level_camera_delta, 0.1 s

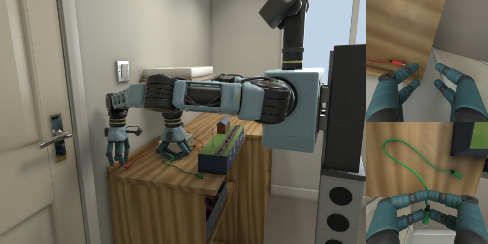R -38 346 920, 2 100 4, 95 -1 -32, 0, tips 19 -4 109, 19 5 110, -19 10 107, -19 -11 107. L -252 350 958, -5 100 0, -10 0 -100, 30, tips 19 23 131, 19 -23 131, -19 -23 131, -19 23 131. Base. Camera 418, -1 21 98, 100 3 0

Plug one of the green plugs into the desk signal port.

R488493506500541501500t500518481i500476470m500478476r500522476 L499500500500501500501t500500500i500500500m500500500r500500500 B500500500
